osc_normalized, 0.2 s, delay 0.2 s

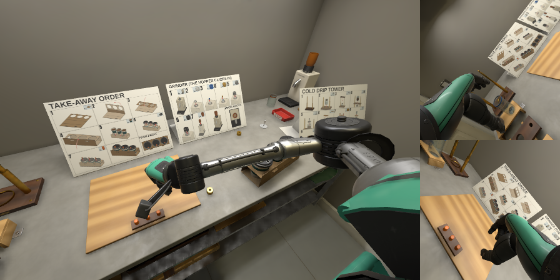R 445 -52 133, 20 -1 -98, 90 41 18, 25, tips 15 19 125, 16 74 126, 6 43 75, -10 40 66, -21 40 60. L 422 403 245, 47 3 -88, -83 35 -43, 96, tips 15 10 124, 21 -104 125, 4 -104 125, -12 -105 122, -28 -102 104. Base. Head -26 36. Camera 114 -39 574, 68 -36 -64, -44 -90 4

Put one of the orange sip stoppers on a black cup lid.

[-0.067, 0.051, -0.118, 0.013, 0.085, -0.040, 0.48, 0.000, 0.000, 0.000, 0.000, 0.000, 0.000, 0.000, 0.000, 0.000, 0.000, 0.000, 0.000, 0.000, 0.000, 0.000, 0.000, 0.000, 0.000, 0.000, 0.000, 0.000, -1.00, 0.000, 0.000, 0.000, 0.000, 0.000, 0.000, 0.000, 0.000, 0.000, 0.000, 0.000, 0.000, 0.000, 0.000, 0.000, 0.000, 0.000, 0.000, 0.000, 0.000]
